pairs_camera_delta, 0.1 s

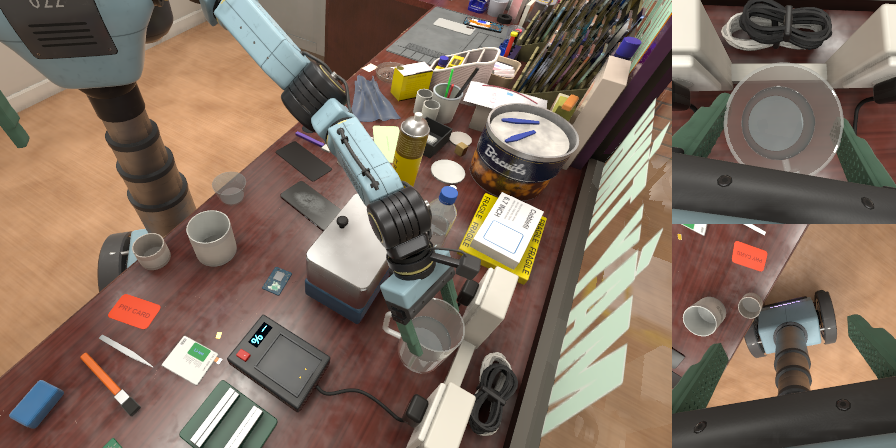R -454 -101 457, -5 63 78, -97 15 -18, 110. L 158 165 607, 35 84 42, -71 53 -46, 90. Camera 677, 5 -63 -78

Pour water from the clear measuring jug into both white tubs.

R: position x=+0 y=+0 z=+0 | L: position x=+0 y=+0 z=+0 rotation rx=-0.1 ry=-0.1 rz=+0.0 grip=-10
